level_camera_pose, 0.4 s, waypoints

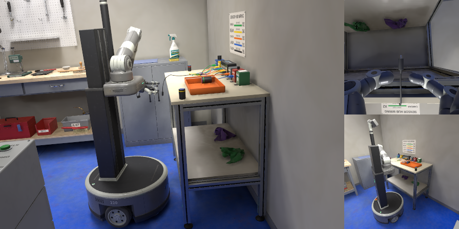R -159 518 2314, 93 36 -1, 4 -10 99, 29, tips 0 -27 158, 30 124 157, 0 25 160, -30 125 157. Base. Camera 1274, -2 30 95, 100 8 0
R460629829593536499504490599029t500500500i500500500m500500500r500500500 B500500500

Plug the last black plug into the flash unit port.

R471633828597524498504493600029i500501500r500499500
